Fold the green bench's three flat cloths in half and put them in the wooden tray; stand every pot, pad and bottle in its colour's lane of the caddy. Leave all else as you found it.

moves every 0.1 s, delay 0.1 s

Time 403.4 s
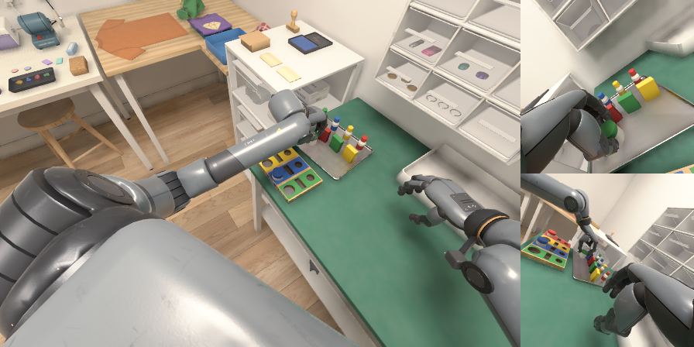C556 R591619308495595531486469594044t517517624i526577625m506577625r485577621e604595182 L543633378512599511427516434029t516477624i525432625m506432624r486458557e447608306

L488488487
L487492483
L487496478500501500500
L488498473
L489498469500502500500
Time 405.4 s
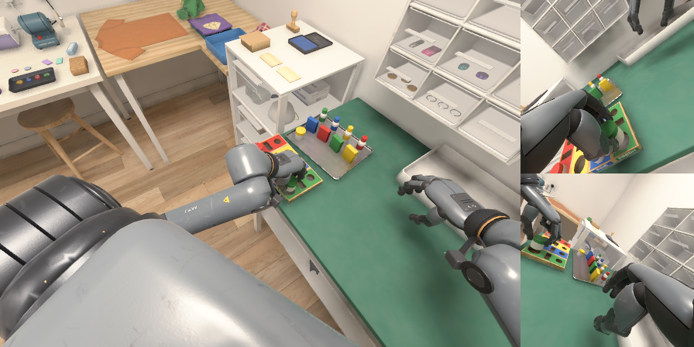C556 R591619308495595531486469594044t517517624i526577625m506577625r485577621e604595182 L523634333513599511423517439028t517476624i525431625m506432624r486458557e419611274

L500505499
hold
L500501500
hold
hold
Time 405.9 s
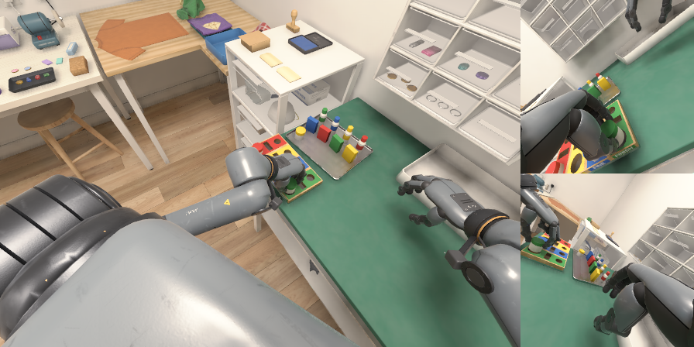C556 R591619308495595531486469594044t517517624i526577625m506577625r485577621e604595182 L523636333513599511423517439028t517476624i525431625m506432624r486458557e419611274

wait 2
L500500500499500499500
L500501501
L500502501
L500503500
L500503500
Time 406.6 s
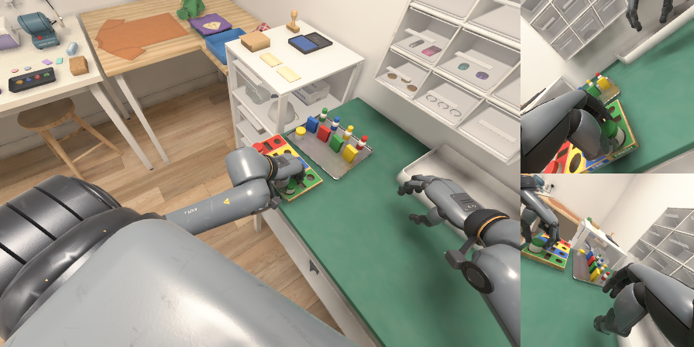C556 R591619308495595531486469594044t517517624i526577625m506577625r485577621e604595182 L523637333514599510423517439028t517476624i525431625m506432624r486458557e419611273

L500502500
L500502500t501487497i499509497m500505499
L500503500
L500503500
L500503500
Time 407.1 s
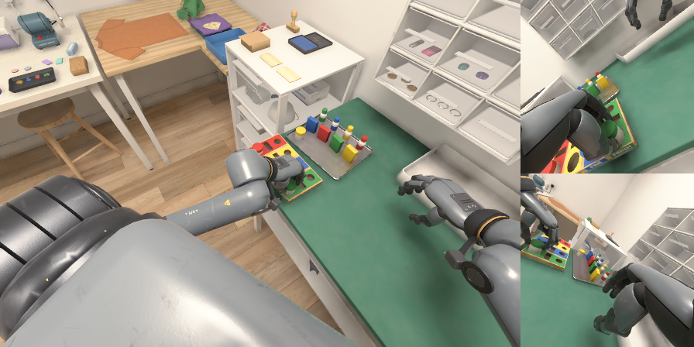C556 R591619308495595531486469594044t517517624i526577625m506577625r485577621e604595183 L523638333514599510423517439028t516477623i525432625m506432624r486458557e419611273

L500503499
L500503499
L500504500
L500504500
L500503500
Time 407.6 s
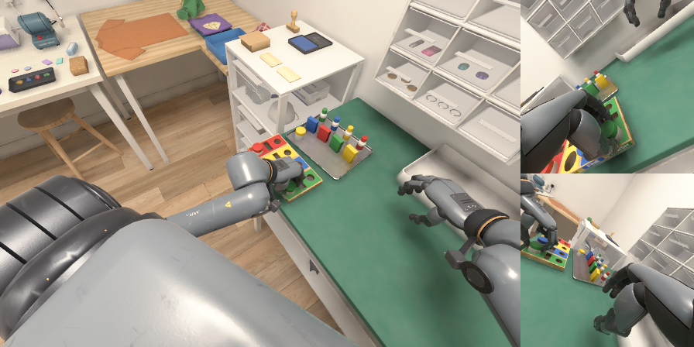C556 R591619308495595531486469594044t517517624i526577625m506577625r485577621e604595182 L523640333514599510423517439028t516477623i525432625m506432624r486458557e419611272

L500502500
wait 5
L500501500
hold
hold
Lt501493499i500504499m500502499
Lt501500500i500501500m500501500
Lt500501500i500499500m500499500
Lt500502500i500498500m500498500
Lt500502500i500498500m500497500
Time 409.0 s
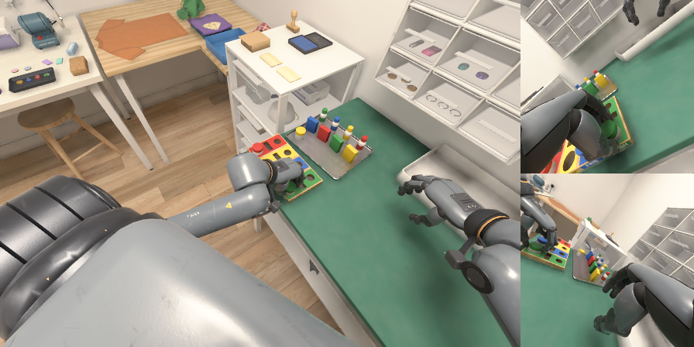C556 R591619308495595531486469594044t517517624i526577625m506577625r485577621e604595183 L523641333514599510423517439032t516479624i526430625m506431624r486458557e419611272

Lt500503500i500497500m500497500
Lt500505500i501494500m500493500r500501504
Lr500501505
Lr500501505
Lt501501500r500501505
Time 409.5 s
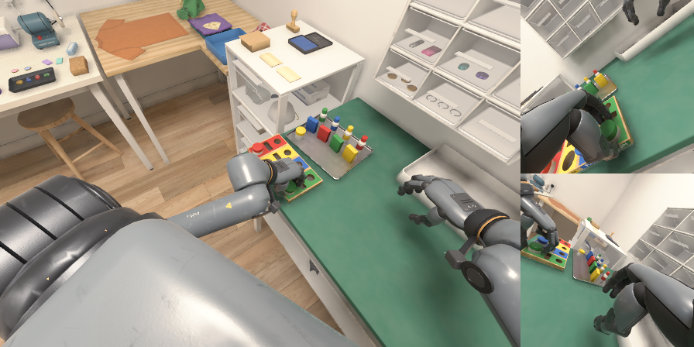C556 R591619308495595531486469594044t517517624i526577625m506577625r485577621e604595183 L523641333514599510423517439044t516484624i526424625m506423624r487459561e419611272

L500499500r500501505
L500497500
L500494500r500500502
L500492500
L500491501
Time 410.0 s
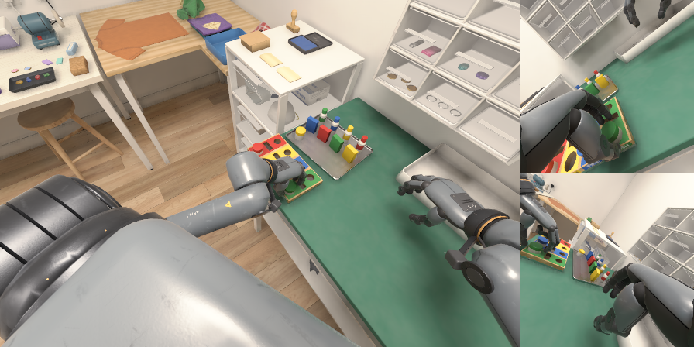C556 R591619308495595531486469594044t517517624i526577625m506577625r485577621e604595183 L523639333514599510423517439044t517484624i526423625m506423624r487460566e419611273

L501491501
L502492501
L502494501
L501496501
hold
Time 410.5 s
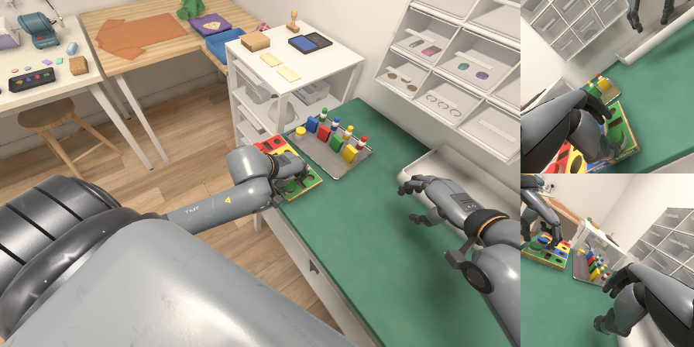C556 R591619308495595531486469594044t517517624i526577625m506577625r485577621e604595182 L523635333514599510423517439044t517484624i526423625m506423624r487460566e420611275

hold
hold
L501498504
L503495509
L505493515499499500500
L507492520
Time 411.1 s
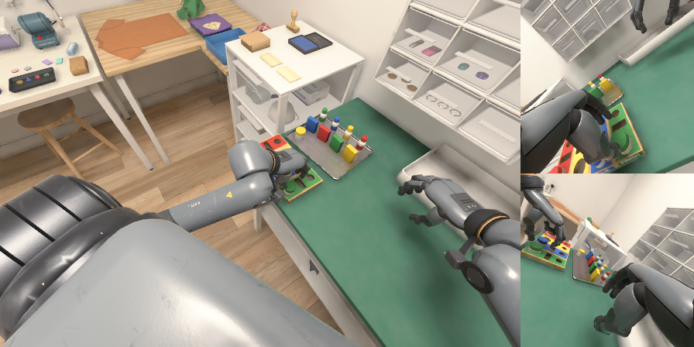C556 R591619308495595531486469594044t517517624i526577625m506577625r485577621e604595183 L525633337513599509423516438044t517484624i526423625m506423624r487460566e422612279

L508494524500499499500
L507497527501498500500
L506499531501498500500
L505500535500498500500
L504500539500498500500
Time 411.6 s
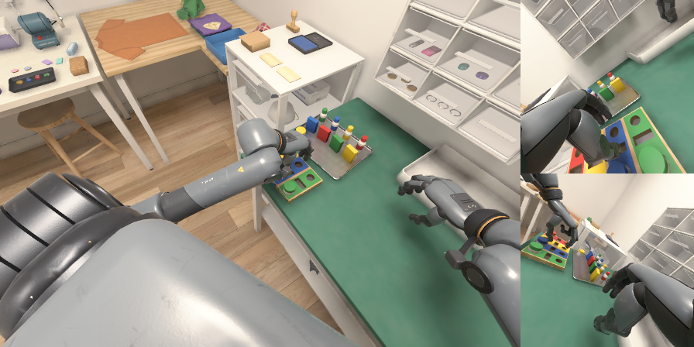C556 R591619308495595531486469594044t517517624i526577625m506577625r485577621e604595183 L528632353513599510425516436044t517484624i526423625m506423624r487460566e428611290

L504500540501498500500
L504500541501498499500
L504500540501498499500
L505500537501498500500
L505501533
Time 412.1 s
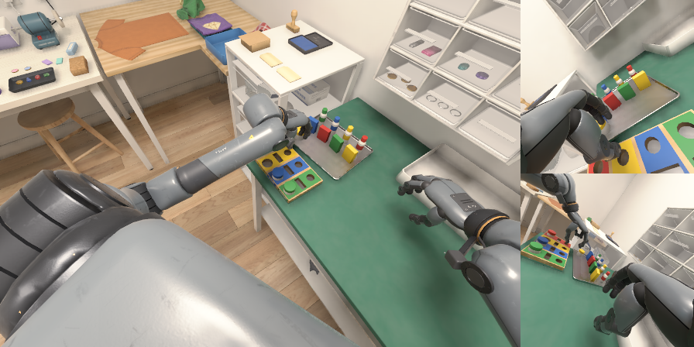C556 R591619308495595531486469594044t517517624i526577625m506577625r485577621e604595182 L530632375513599511427517433044t517484624i526423625m506423624r487460566e436608302

L506501528500499500500
L507501524
L508503520
L508507517
L507510514
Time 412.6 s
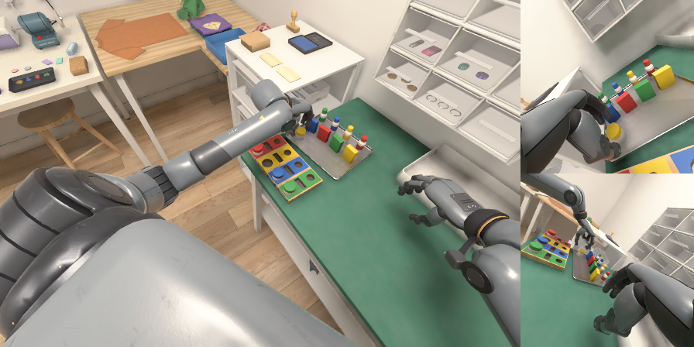C556 R591619308495595531486469594044t517517624i526577625m506577625r485577621e604595182 L534634389513599511428517433044t517484624i526423625m506423624r487460566e443605309

L505510510
L503510505
L501509501
L500510500
L500510500
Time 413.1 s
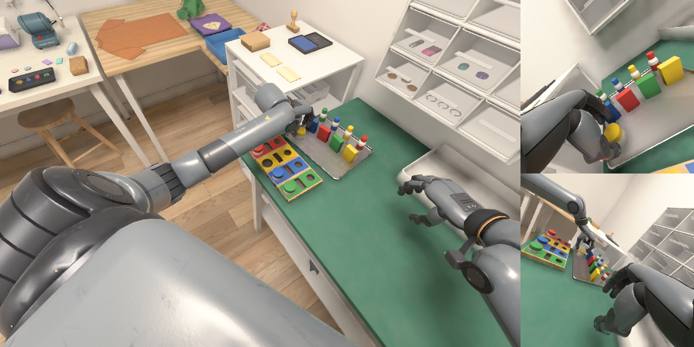C556 R591619308495595531486469594044t517517624i526577625m506577625r485577621e604595183 L536639391513599511428517433044t517484624i526423625m506423624r487460566e446606310

L500508500
L500505500
L500503499
hold
hold
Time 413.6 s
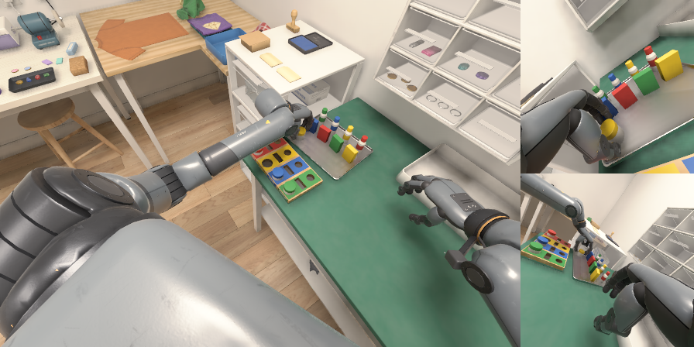C556 R591619308495595531486469594044t517517624i526577625m506577625r485577621e604595182 L535642391513599511428517433044t517484624i526423625m506423624r487460566e446606309

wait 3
L501499500
hold
L500499500
hold
hold
Lt500497500i500503500m500503500
Lt500495500i500505500m500505500
Lt500495500i500505500m500505500
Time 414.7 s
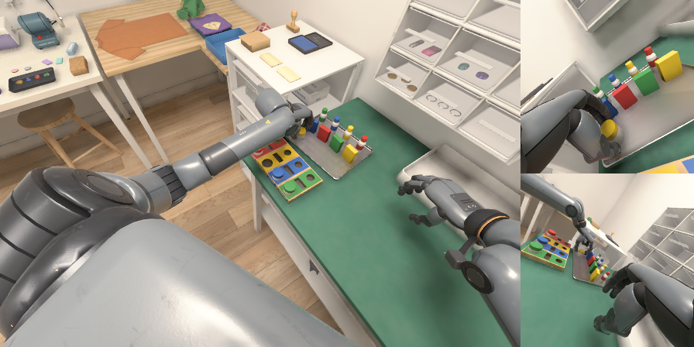C556 R591619308495595531486469594044t517517624i526577625m506577625r485577621e604595182 L536642391513599511428517433040t517482624i526426625m506425624r487460566e446606309

Lt500495500i500505500m500505500
Lt500496500i500505500m500505500
Lt500496500i499505500m500505500
Lt500501500i500501500m500505500
Lt500497499i500502499m500501499
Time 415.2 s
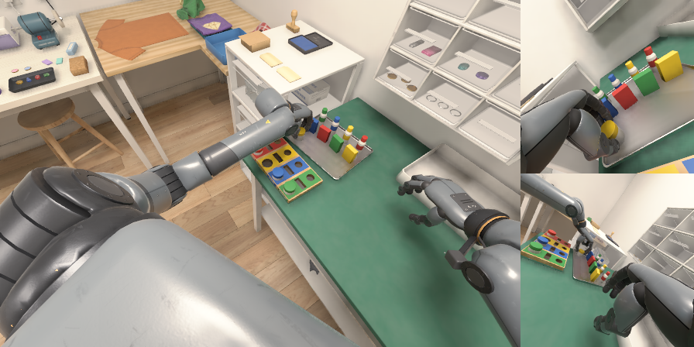C556 R591619308495595531486469594044t517517624i526577625m506577625r485577621e604595183 L536641391513599511428517433031t517479624i526431625m506432625r487460566e446606309

Lt501491498i500504499m500502499r500500498
Lt501486497i500506498m500503498r500500497
Lt501488498i500506499
Lt501488498m500505499r500500497
Lm500505499r500500497
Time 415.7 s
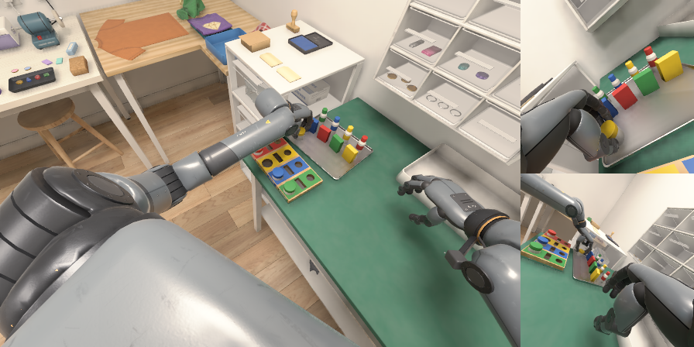C556 R591619308495595531486469594044t517517624i526577625m506577625r485577621e604595182 L536642391513599511428517433029t517477623i526431625m506432624r487460563e446606309

Li499507499
Lr500500497
Lt501488497
L500498500i499507498m500506498r500499497
L500495500501500500500t501487497
L500491500r500499498
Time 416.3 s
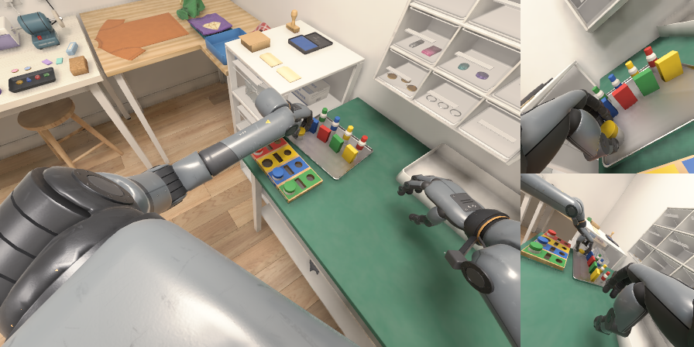C556 R591619308495595531486469594044t517517624i526577625m506577625r485577621e604595182 L536641391513599511428517433029t517477623i525432625m506432624r487459558e446606309

L499489499
L499487499
L498486499r500499499
L494484496
L490483492
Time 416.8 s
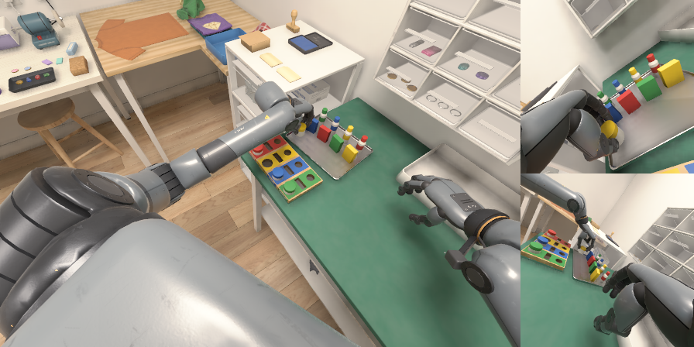C556 R591619308495595531486469594044t517517624i526577625m506577625r485577621e604595182 L535634391513598512428518433029t517477623i525432625m506432624r486458556e444605310

L486486489
L484490487
L483494483
L482497479500501501500
L480497475500503501500
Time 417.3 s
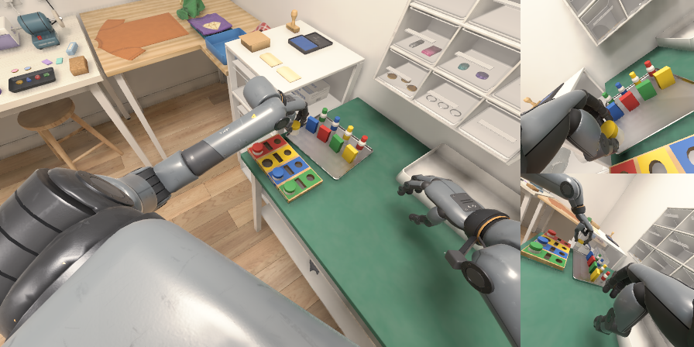C556 R591619308495595531486469594044t517517624i526577625m506577625r485577621e604595182 L527629383513598512428518433029t517477623i525432625m506432624r486457556e434606304

L478497472499503500500
L478499470499503500500
L479499471499503501500
L480499475
L482500479500502500500
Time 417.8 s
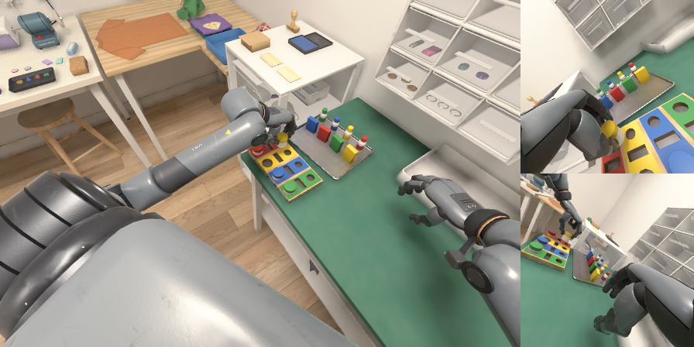C556 R591619308495595531486469594044t517517624i526577625m506577625r485577621e604595183 L515628367513599511424517437029t517477623i525432625m506432624r486457556e420605293

L484502483
L486505486
L488508489
L490511491
L493511495
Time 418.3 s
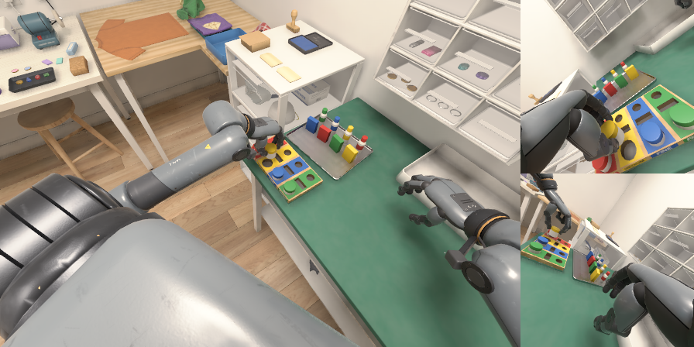C556 R591619308495595531486469594044t517517624i526577625m506577625r485577621e604595182 L508630359513599511423517438029t517477623i525432625m506432624r486457556e413604284

L497509498
L498508499
L499507499
L500506499
L500504500
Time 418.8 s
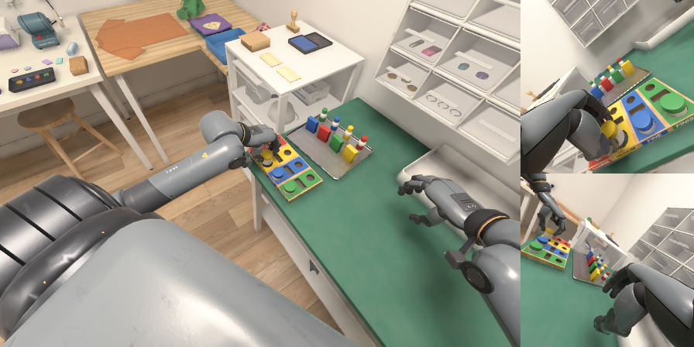C556 R591619308495595531486469594044t517517624i526577625m506577625r485577621e604595182 L506635358513599511423517438029t517477623i525432625m506432624r486457556e413605281

hold
hold
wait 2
L501501500499500500500
hold
L500502500499500500500
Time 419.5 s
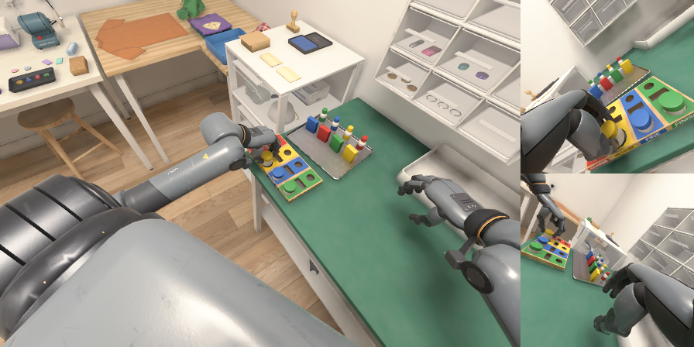C556 R591619308495595531486469594044t517517624i526577625m506577625r485577621e604595183 L506636358513599510423516438029t517477623i525432625m506432624r486457556e413605282

L500503500
hold
L500502500
L500502500
L500503500
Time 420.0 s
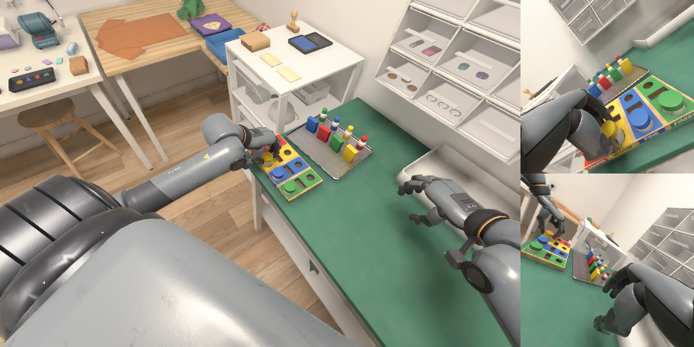C556 R591619308495595531486469594044t517517624i526577625m506577625r485577621e604595182 L506638358513599509423516438029t517477623i525432625m506432624r486457556e413605281

L500503500
L500503500
L500503500
L500503500
L500504500
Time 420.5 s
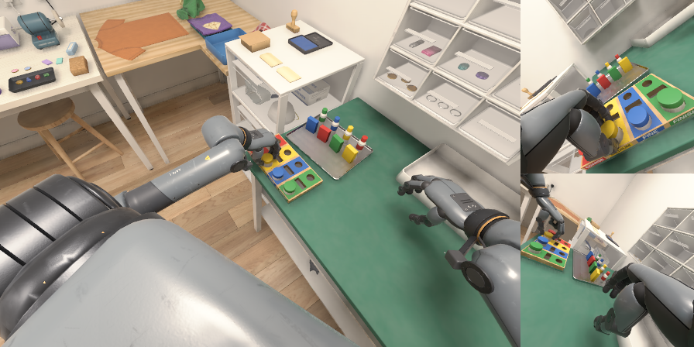C556 R591619308495595531486469594044t517517624i526577625m506577625r485577621e604595182 L506639358513599509423516438029t517477623i525432625m506432624r486457556e413605281

L500504500
L500503500
L500502500t502487497
hold
L500500500
hold
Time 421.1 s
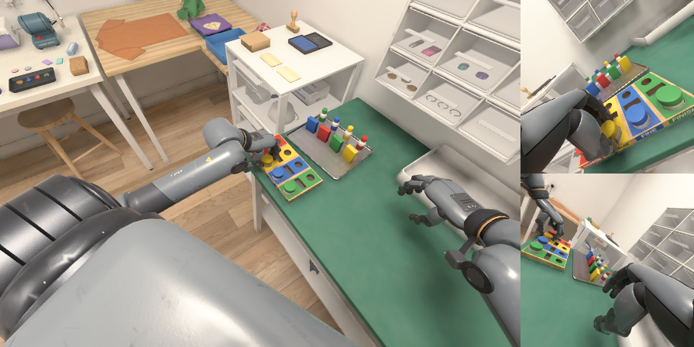C556 R591619308495595531486469594044t517517624i526577625m506577625r485577621e604595182 L506640358513599509423516438029t517477623i525432625m506432624r486457556e414606281

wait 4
Lt502489498m500505498
Lt501495499i500503499m500502499
Lt499500500i500499500m500499500
Lt500501500i500499500
Lt500501500i500498500m500498500
Lt500502500i500498500m500498500
Lt500504500i500496500m500496500
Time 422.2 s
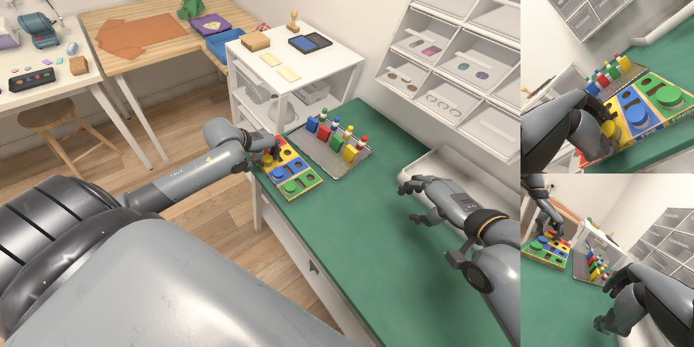C556 R591619308495595531486469594044t517517624i526577625m506577625r485577621e604595183 L506640358513599509423516438033t517479623i526429625m506430624r486457556e414606281

Lt500506500i501494500m500494500r500502505
Lt500504500r500501505
Lr500500506
Lm500498500r500501506
L500499500
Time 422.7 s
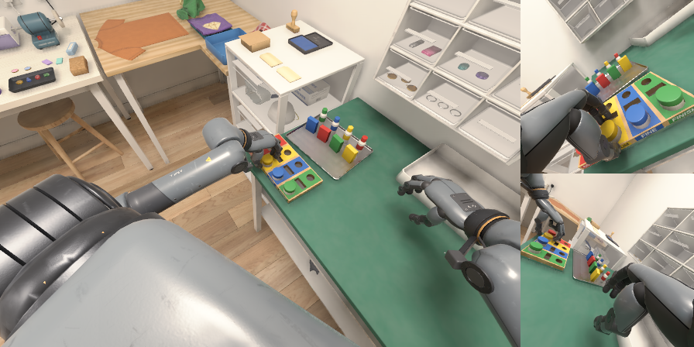C556 R591619308495595531486469594044t517517624i526577625m506577625r485577621e604595183 L506641358513599509423516438044t517484623i526423625m506424624r487459563e414606281

L500497500r500501503
L500494500
L500491500r500500501
L500490500
L501490501
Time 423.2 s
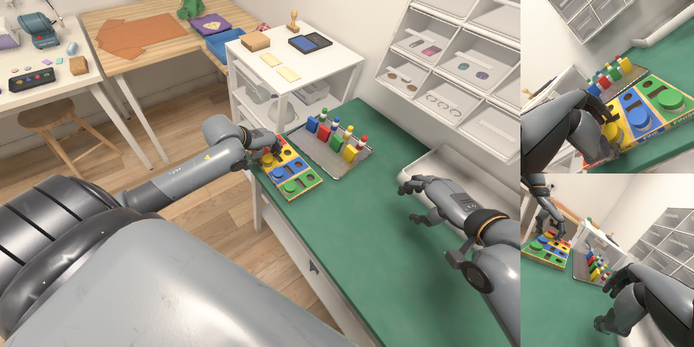C556 R591619308495595531486469594044t517517624i526577625m506577625r485577621e604595183 L506637358513599509423516438045t517484623i526423625m506423624r487460567e413605282

L501492501
L501495501
hold
L500499500
hold
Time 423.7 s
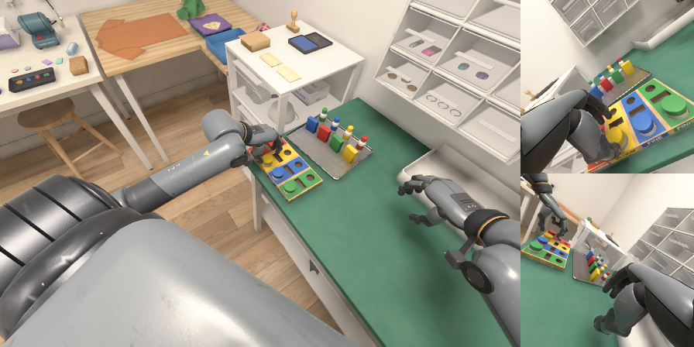C556 R591619308495595531486469594044t517517624i526577625m506577625r485577621e604595182 L507634358513599509423516438045t517484623i526423625m506423624r487460567e413605283

hold
L503496502t500499500i500501500m500501500
L507492504499499500500t500497500
L512489507t500492499i500504499m500503499r500500498
L517488510500499500500t500497500i500503500m500503500r500500501
L522491513500498501500t500498500m500502500r500499500
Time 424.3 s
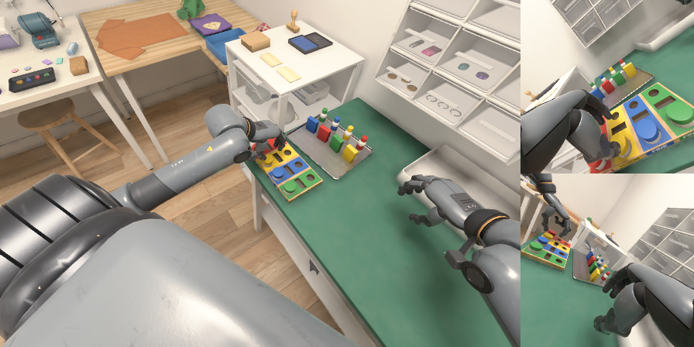C556 R591619308495595531486469594044t517517624i526577625m506577625r485577621e604595183 L511631361513599509424515437038t517479623i526425624m506425624r487460566e417605289

L525495515r500500501
L529497518500498501500
L533498520500498501500t500495500i500503500m500502500r500500499
L536498522500497500500t500501500i500501500m500500501r500501500
L538499522499497500500t500497500i500502500m500502500r500500499
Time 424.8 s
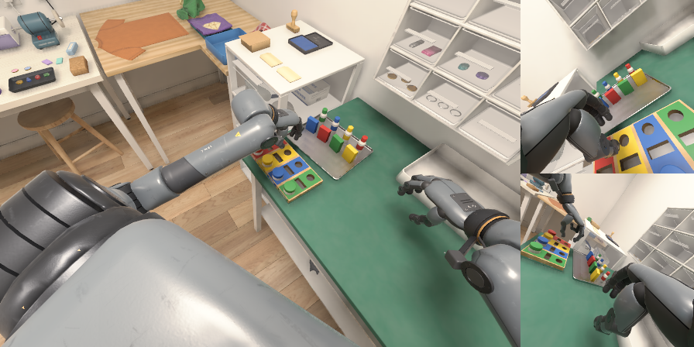C556 R591619308495595531486469594044t517517624i526577625m506577625r485577621e604595182 L526628371511599509426514434033t517477623i526428625m506427624r487460566e434607302

L537499522500498501500t500499500i500502500r500500501
L536499522500498501500i500501500
L533499520500498500500t500495499i500503499m500503499r500500499
L529499518500498500500t500498500i500503500m500504500r500499500
L524500515i500501500m500501500r500500499
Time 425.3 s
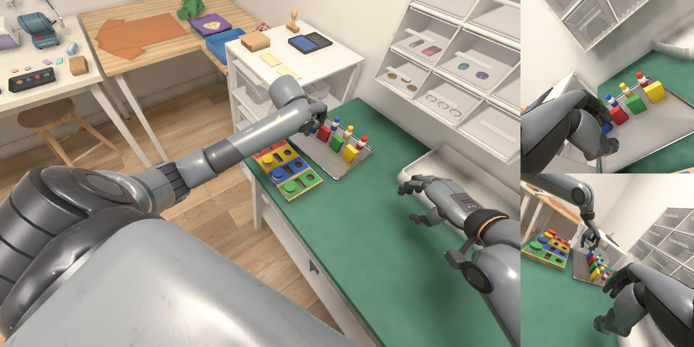C556 R591619308495595531486469594044t517517624i526577625m506577625r485577621e604595182 L545628383509599507429512431028t517474623i526431624m506429624r487460566e453604313

L520502512m500500501r500500501
L517506510t500499500i500501500m500501500
L515508509t500494499i500503500m500503500r500500499
L510509506t500499500i500500501m500501500r500501500
L506509503t500502500i500499500r500500501
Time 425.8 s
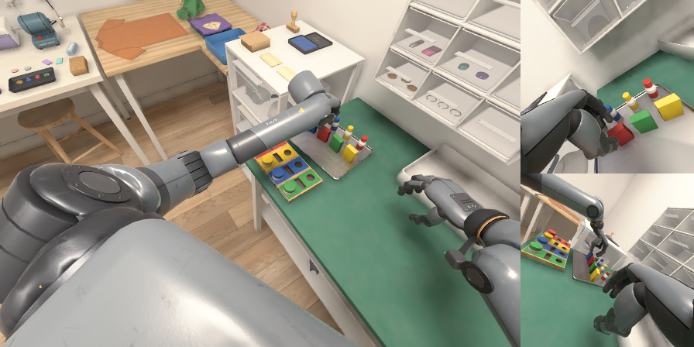C556 R591619308495595531486469594044t517517624i526577625m506577625r485577621e604595182 L555631389509599507429511430022t517471623i525433624m506432624r487460566e463601316

L502509501i500499500r500500501
L501509500
L500509500
L500508500
L500507500
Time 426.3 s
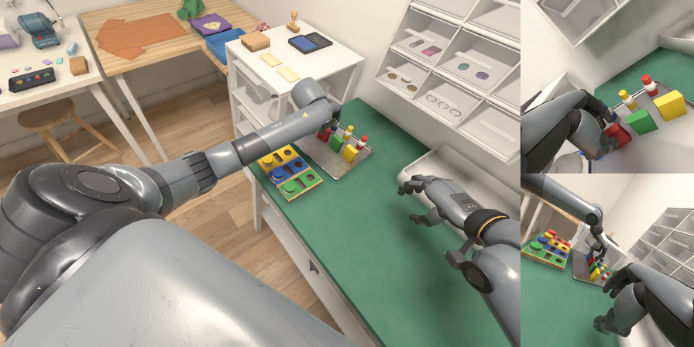C556 R591619308495595531486469594044t517517624i526577625m506577625r485577621e604595182 L557636390509599508429512430026t517475623i525432625m506432624r487460567e464602315

L500505500
hold
hold
hold
Lt500496500i500505500m500505500
hold
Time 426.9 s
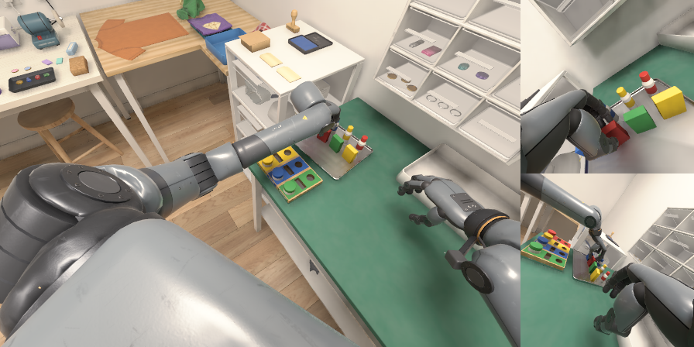C556 R591619308495595531486469594044t517517624i526577625m506577625r485577621e604595182 L557637390509599508429512430025t517474623i525433625m506433624r487460567e464602315

Li499505500m500505500
Lt500497500i499505500m500505500
Li499505500m500505500
Lt500497501i499506500m500505500
Lt500502500m500500499
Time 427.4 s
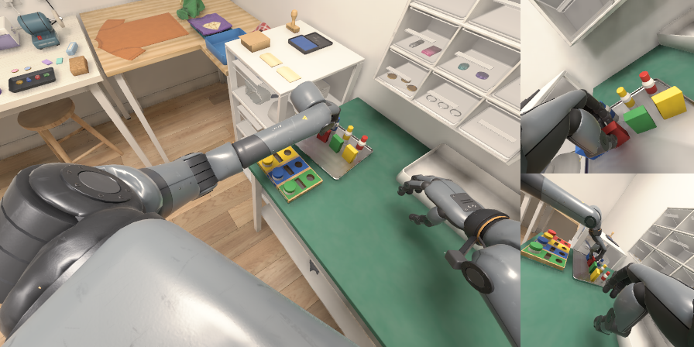C556 R591619308495595531486469594044t517517624i526577625m506577625r485577621e604595183 L557637390509599508429512430014t517470624i525440625m506440625r487460567e464602315

Lt500497499i500502499m500501499r500500499
Lt501492497i500502498m500502498r500500497
Lt501488497i500503498m500504499
Lr500500497
L500500500t501491498i500505499m500504499r500500497
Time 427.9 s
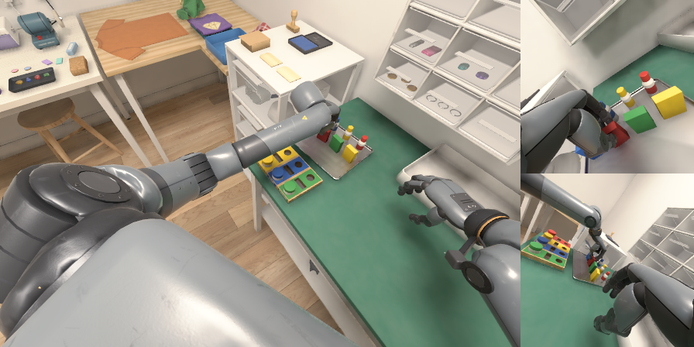C556 R591619308495595531486469594044t517517624i526577625m506577625r485577621e604595182 L557637390509599508429512430012t517469623i525441624m506440624r487460564e464602315

Lr500500497
Lr500500497
Lr500500497
L500499500
L500497500r500499497
